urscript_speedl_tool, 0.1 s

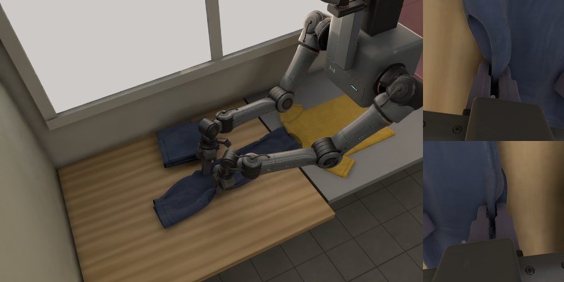R -144 1337 1074, -15 94 -31, -43 22 88, 10. L -94 1337 971, -32 95 6, -43 -20 88, 12. Base. Camera 1355, -6 73 68, 100 9 0

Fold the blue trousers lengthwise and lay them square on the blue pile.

speedl(in_tool([0.000, -0.001, -0.009, -0.04, 0.00, 0.01]), a=5) # right
rq_move(238) # right
speedl(in_tool([0.005, 0.006, 0.002, -0.01, -0.02, 0.00]), a=5) # left
rq_move(235) # left
set_base([0.000, 0.000, 0.00])
